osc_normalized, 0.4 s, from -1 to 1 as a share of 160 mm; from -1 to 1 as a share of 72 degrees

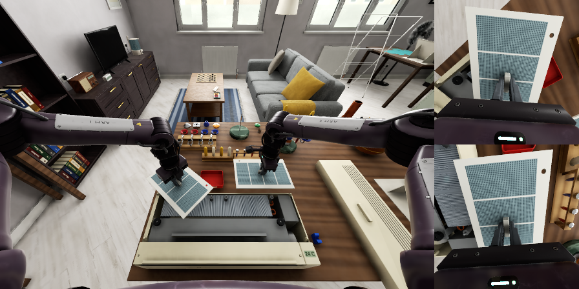R 535 -216 171, 0 0 -100, 100 0 0, 11. L 467 170 194, 0 0 -100, 75 -66 0, 11. Base. Head 0 45. Camera 138 0 754, 70 0 -71, 0 -100 0

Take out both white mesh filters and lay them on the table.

[0.093, -0.044, -0.514, 0.000, 0.000, 0.000, 1.00, 0.287, 0.109, -0.001, 0.000, -0.007, -0.234, 1.00, 0.000, 0.000, 0.000, 0.000, 0.000]
